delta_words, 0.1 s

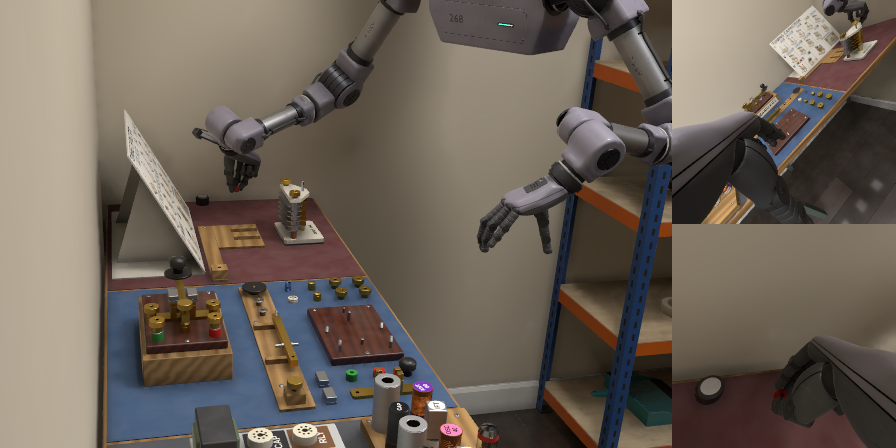R -230 658 2064, -10 99 9, 46 -3 89, 10, tips 14 33 124, 21 57 125, 5 60 125, -12 41 57, -28 39 52. L 350 532 1397, -5 100 0, 100 5 -2, 96, tips 15 12 123, 26 -105 124, 5 -106 125, -16 -106 122, -40 -102 103. Base. Camera 721, 2 34 94, 100 -5 0

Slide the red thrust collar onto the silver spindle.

R right 27 up 22 near 34 tipnear 2 ccw 16 close 10t501507498i500496499m500495498r500502499l500501500 L right 0 tipaway 0 B500500500
